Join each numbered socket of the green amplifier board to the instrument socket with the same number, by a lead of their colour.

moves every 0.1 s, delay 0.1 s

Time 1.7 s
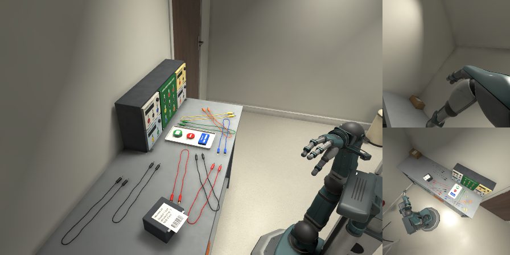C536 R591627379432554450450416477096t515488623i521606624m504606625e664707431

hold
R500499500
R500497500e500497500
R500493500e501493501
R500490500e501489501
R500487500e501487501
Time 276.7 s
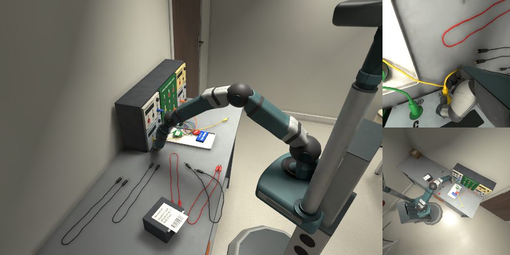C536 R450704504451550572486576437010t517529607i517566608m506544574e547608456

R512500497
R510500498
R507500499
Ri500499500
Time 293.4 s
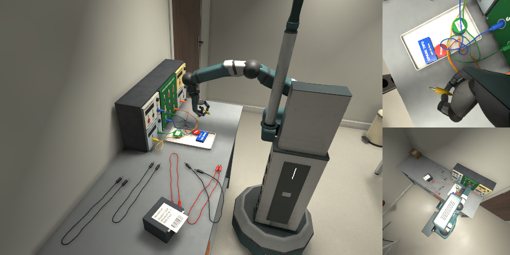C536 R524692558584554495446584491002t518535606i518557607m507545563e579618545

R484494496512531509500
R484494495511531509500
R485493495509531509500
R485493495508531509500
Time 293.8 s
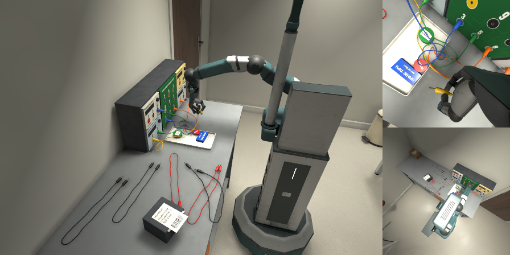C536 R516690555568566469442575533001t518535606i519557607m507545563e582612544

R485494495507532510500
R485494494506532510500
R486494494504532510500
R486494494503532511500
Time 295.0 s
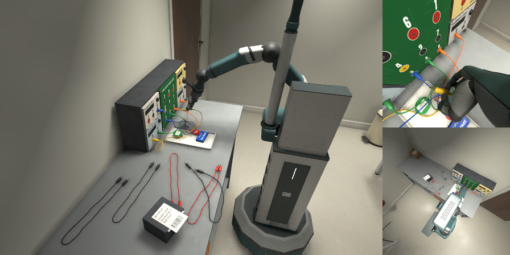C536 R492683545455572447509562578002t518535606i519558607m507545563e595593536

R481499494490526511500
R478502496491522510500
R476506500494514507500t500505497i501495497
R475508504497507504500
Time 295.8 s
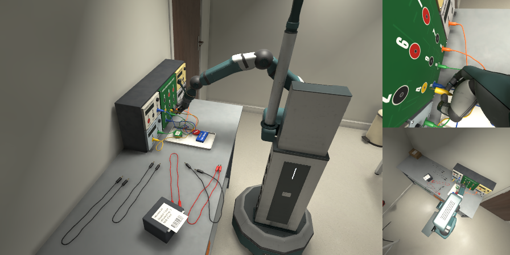C536 R473686546426555462525576560002t518534606i518558608m507545563e588601535

hold
hold
hold
R500500500500499497500
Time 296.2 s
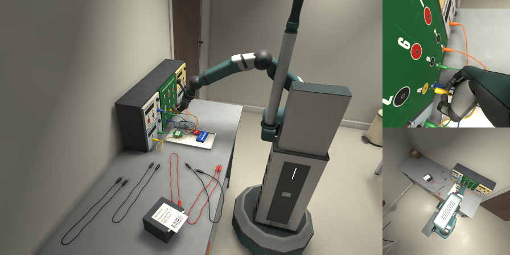C536 R472686546426555462525576560002t518534606i519558608m507545563e587602535

R500500499501497494500
R499500499501496492500
R499499499501496492500
R496499500501497495500
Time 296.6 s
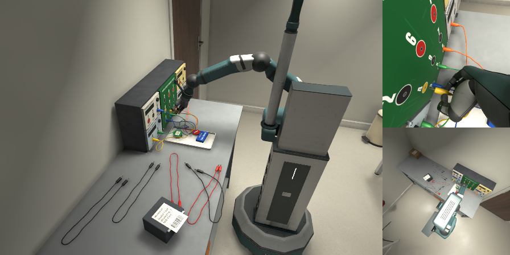C536 R472686545433562459529573562002t518534606i519558608m507545563e585604535

R493500502
R493500502500500499500
R493500502
R496500501
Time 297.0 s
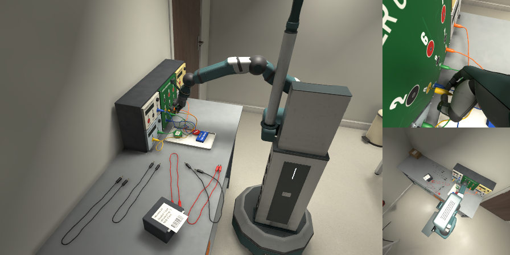C536 R470686546436564458531571563002t518534606i519558608m507545563e582609536

hold
hold
hold
R497500501t501506498i501494497
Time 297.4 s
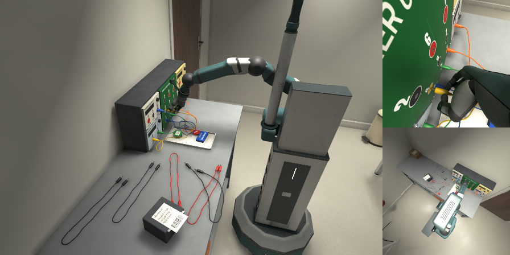C536 R469686546436564458531571563002t518534606i519558608m507545563e581610536

R494499502t501508497i501493496
R493500502t501509496i501492495
R493501502t502510495i502490495
Rt502512494i502489494
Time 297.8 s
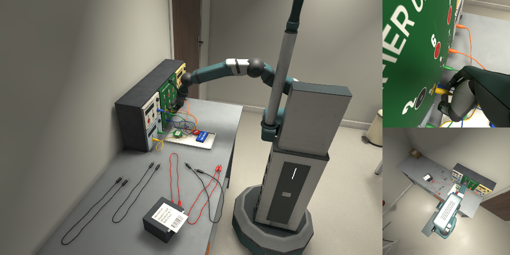C536 R467686547436565458531571563002t517535606i518558607m507545563e580612536

Rt503513493i503487493
Rt503515492i503486492
Rt503516491i503485491
Rt503516492i503486492
Rt504514493i503487493
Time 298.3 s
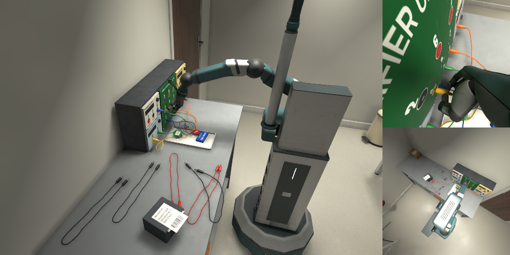C536 R467686547436564458531571563001t517535606i519557607m507545563e579613537

Rt503510495i502490495
Rt501504498i501496498
Rt500499500i500501500
Rt500496501i499503500
R498500500t500495501i499504500
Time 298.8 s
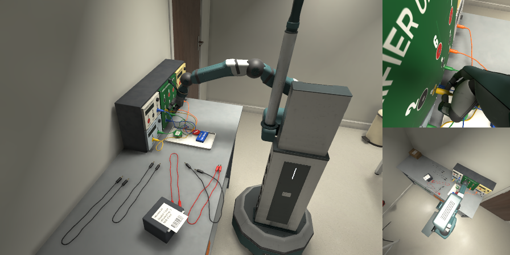C536 R466686547436564458531571563003t516534606i519559607m507545563e579613537

hold
Rt500499499i500503500m500500501
Ri500502500m500499505
R501500500i500502500m500498507
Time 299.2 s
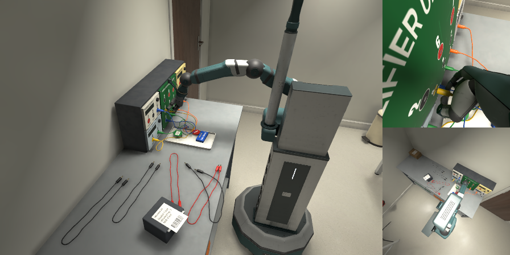C536 R466686547436564458531571563009t517530606i518562607m507545563e579614537

R503500499t501500500m500498508
R506500498m500500506
R509499497t501499501m500500505
R510499497
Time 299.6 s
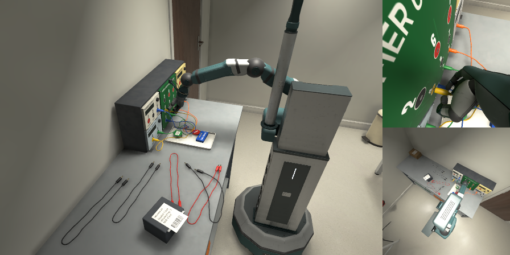C536 R468686547436564458531571563008t517530606i518564607m507543572e580612536

R508500498
R505500499
R503500499
hold
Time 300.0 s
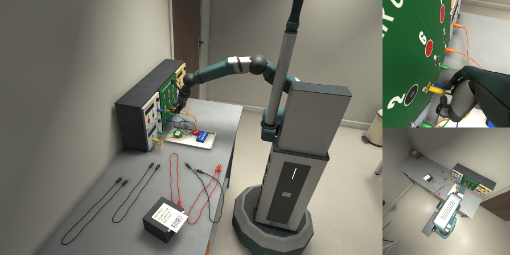C536 R471686546436564458531572563009t518530607i518564607m507543574e582608536

hold
Rt500505500i500496501
hold
Ri500495500
Rt500502500i501494500
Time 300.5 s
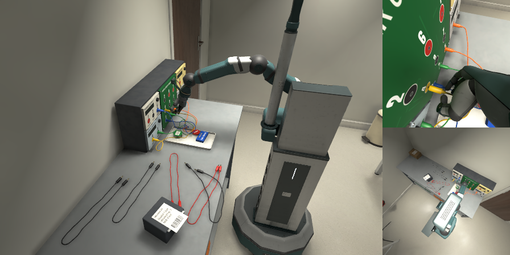C536 R471686546436564458531572563005t518533607i518562608m507543574e582608536

Ri501494500
Rt500501500i501495500
Rt500502500i501495500
Rt500503500i501495499
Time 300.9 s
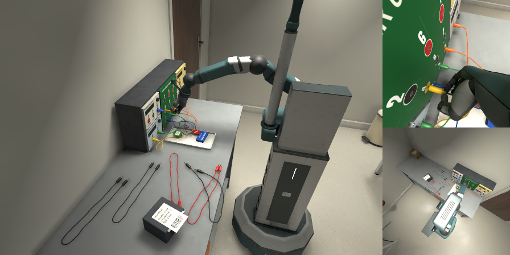C536 R471686546436564458531572563000t518535607i519555608m507543574e582608536

Rt500503500i500500499
Rt500501498i500497498
Rt501506496i501492496m500500498
Rt501510494i502488493m500500497
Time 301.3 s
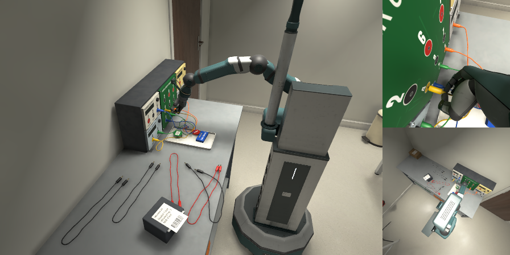C536 R471686546436564458531572563000t518537607i519554608m507543574e582608536

Rt501511494i502488493m500500497
R499499500t501511494m500500497
R498499501t501511494m500500497
R495500502m500500497
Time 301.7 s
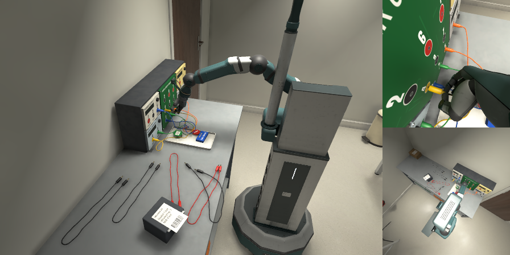C536 R471686546436564458531572563000t518537606i520551608m507543571e582608536

R493500502m500500497
R491500503m500500497
R490500503
R491499502m500500497
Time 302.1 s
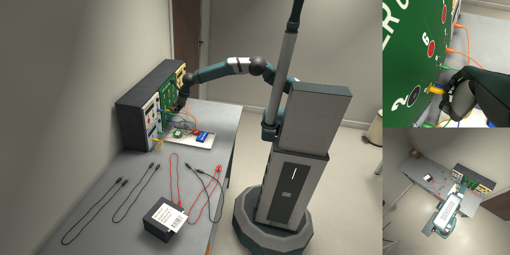C536 R469686546436565458531571563000t516538605i520552607m507543567e581610536

R491499502
R490499502
Rm500501498
hold
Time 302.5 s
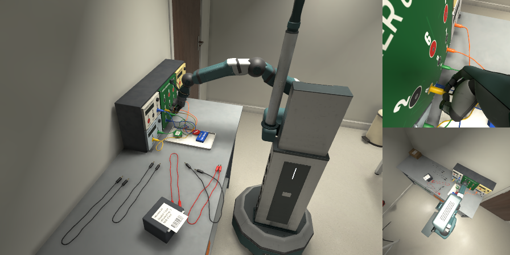C536 R469687546436565458531571563000t516538605i520552607m507544563e580612536

hold
R493499502t503509496i501491495m500501501
R495499501t502502499i500499498m500500505
R497499501t502495501i499509500m500499506
R498499501t502491503i498512501m500498508
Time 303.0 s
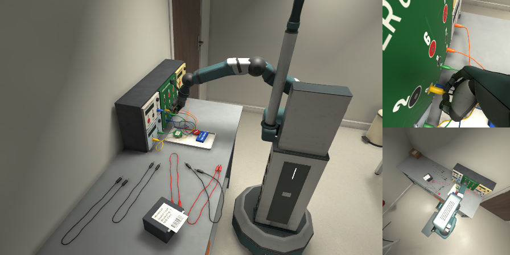C536 R469686546436564458531572563000t516538605i520553607m507544565e581611536

R501500500t502491503i498512501m499499507
R504499499t502492503
R508493500t502494501i499502500m500501503
R514488501500501499500t500499499
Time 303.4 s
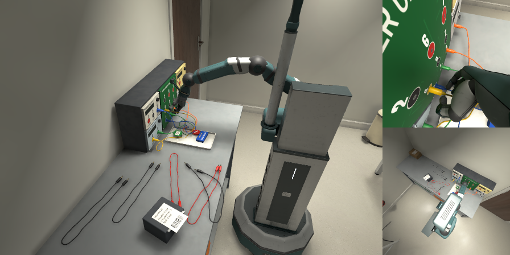C536 R470686547436564458531572563011t518528608i518565608m506543573e582609536

R520483500t500502498
R524480499t499501499i500501500
R530479506500501500500i500501500
R536481518500504500500
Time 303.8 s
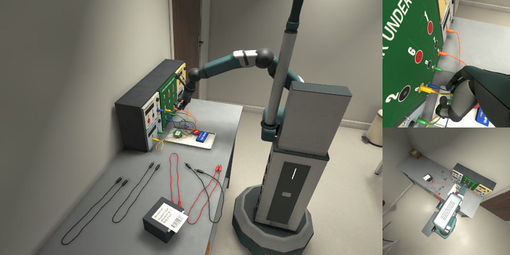C536 R479678547435564459532572562011t518528606i517566608m507544574e588600536

R535489532500506499500
R530497543500508499500
R527500549500509499500
R527500549500510500500
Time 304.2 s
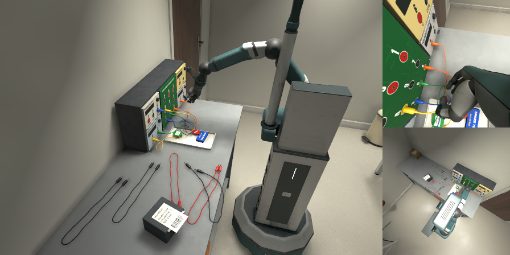C536 R493674562432564466538571559012t517528606i517566608m507544574e600590539

R525500545500509500500
R521500539500508500500
R516500530500506500500
R512500520500504499500
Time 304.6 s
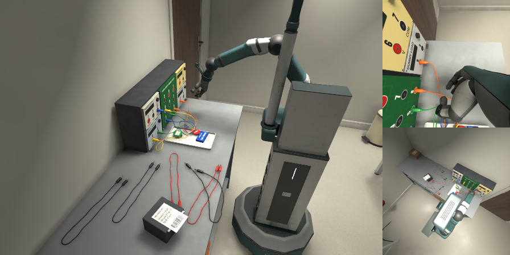C536 R503675580428564475545572553012t517528606i517566608m507544574e605586545

R506499511
hold
R500500501
hold
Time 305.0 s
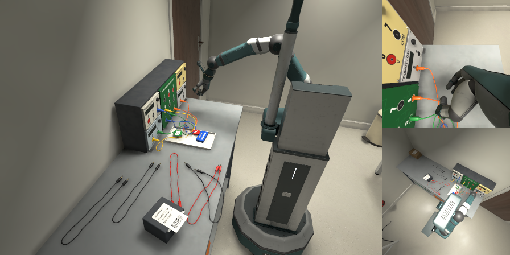C536 R505674584428565477547571552012t517528606i517566608m507544574e606586546

hold
B497500500
B493500500
B488500500
B483500499
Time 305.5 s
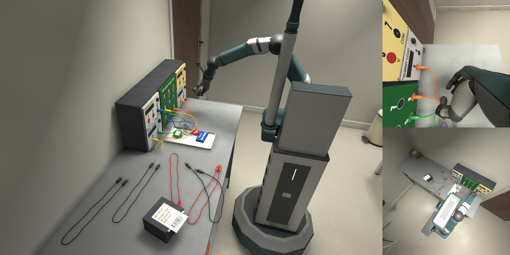C536 R505674582428565477547571552012t517528606i517566608m507544574e606586545

B478500499
B473500499
B469500499
B465500499
